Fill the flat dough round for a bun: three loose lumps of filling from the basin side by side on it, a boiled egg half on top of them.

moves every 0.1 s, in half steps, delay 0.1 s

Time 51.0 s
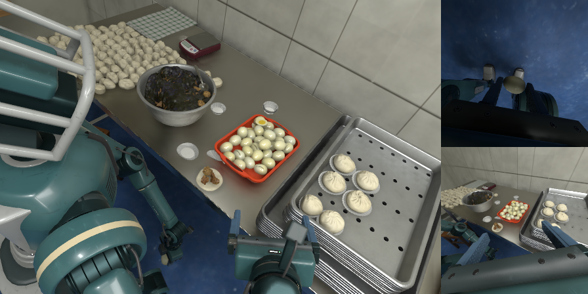C550 R540620312518545587598484488110e512662236 L486800353484598491550500413044e451695392

L500500500500500500497
hold
hold
L507498509
L511498518500498500500
L513500520500488500500
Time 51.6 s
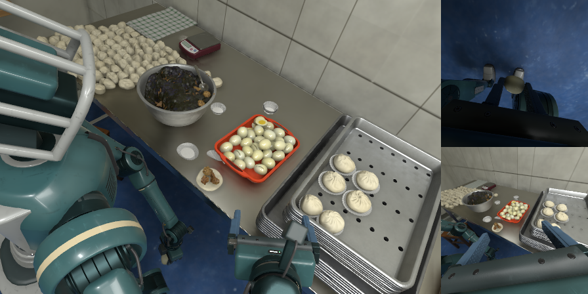C550 R540620312518545587598484488110e512662236 L487800354484598491550500413041e451695392

L509500518500478500503
L507500517500474500500
L506500515500474500500
L506500513500474500497
L506500515500474500500
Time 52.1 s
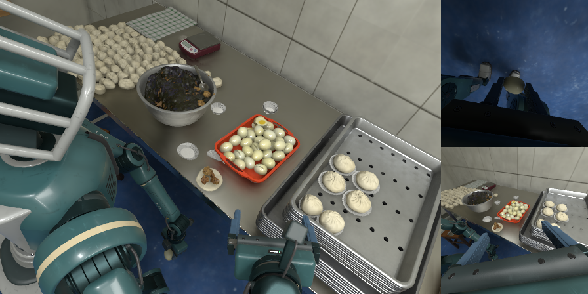C550 R540620312518545587598484488110e512662236 L489800359487598488567500426043e451695397

L506500513500476500500
L504502511500480500500
L501500506500488500500
L500500502
hold
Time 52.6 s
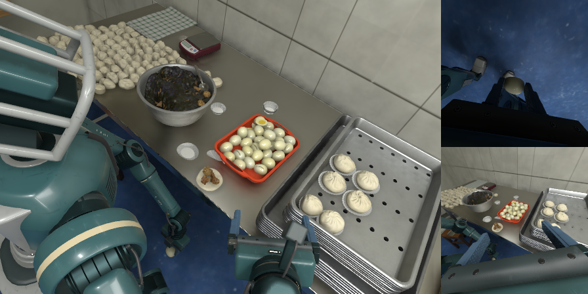C550 R540620312518545587598484488110e512662236 L490800362489598486579500438041e450695399

hold
hold
L500500500500500500513
hold
hold
hold
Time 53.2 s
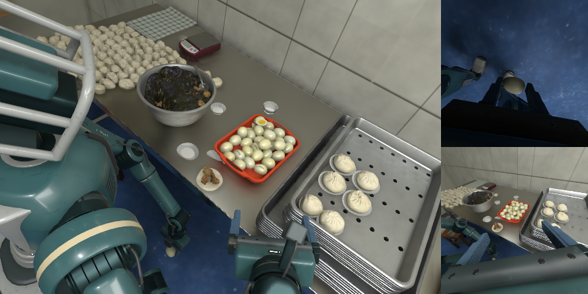C550 R540620312518545587598484488110e512662236 L490800362489598486579500438055e450695399

L500494500
L500484500
L498476500501502504500
L497474495504502511500
L499480494501518508500
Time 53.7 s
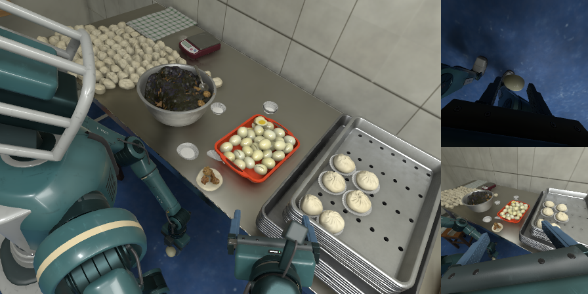C550 R540620312518545587598484488110e512662236 L490796362486598487578502438055e451693402

L501490496494548499500
L498498500489574492500
L498500500484594489500
L500500500482604489500
L500500500482606489500
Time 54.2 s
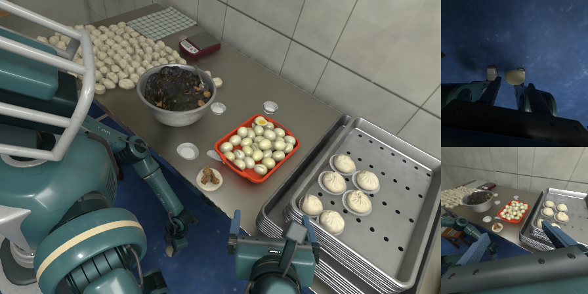C550 R540620312518545587598484488110e512662236 L490794361483598488528493404055e453692401

L500500498482608487500
L502500500480608486500
L502500500482600489500
L500500502485584491500
L500500500491558492500
